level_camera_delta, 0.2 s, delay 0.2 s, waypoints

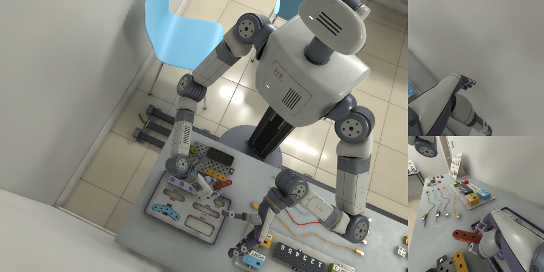R 142 1228 246, 63 75 22, 33 0 -94, 11, tips 15 28 124, 15 63 125, 6 45 63, -10 43 56, -22 41 51. L 131 871 43, -97 19 -13, -19 -35 92, 96, tips 15 12 123, 21 -106 124, 4 -106 125, -13 -107 122, -28 -104 102. Base. Camera 1312, 6 93 36, 100 -7 0

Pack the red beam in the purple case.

R471511446500554500489t501511497i501491497m500500500r500499500l500500500 L500500500 B500500500
